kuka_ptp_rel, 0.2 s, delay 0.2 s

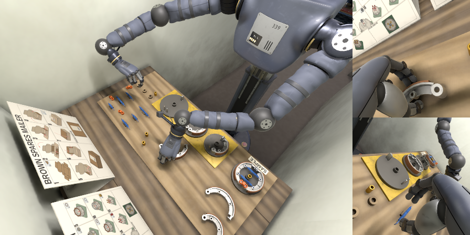R joints 61 48 -66 46 120 -100 -124, 523 -370 144, 1 24 -97, -44 87 21, 36, tips 15 21 124, 24 72 125, 7 73 126, -10 41 66, -21 39 59. L joints 42 -1 -56 60 -2 -74 71, 624 3 29, 0 0 -100, -95 -32 0, 36, tips 15 -22 124, 24 -72 125, 6 -72 126, -10 -41 62, -21 -39 56. Torso joints 787. Base. Camera 806 239 800, -39 -40 -83, -75 66 3

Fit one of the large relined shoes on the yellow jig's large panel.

R: PTP_REL {A1 -0.02, A2 0.04, A3 0.01, A4 0.09, A5 0.01, A6 0.03, A7 0.03}
R: GRIP(36.3)
L: PTP_REL {A1 0.09, A2 0.40, A3 0.27, A4 1.50, A5 0.24, A6 -1.20, A7 -0.43}
L: GRIP(36.3)
L: SET_ring({ring_x 0.0, ring_y 0.5, ring_z 1.0})
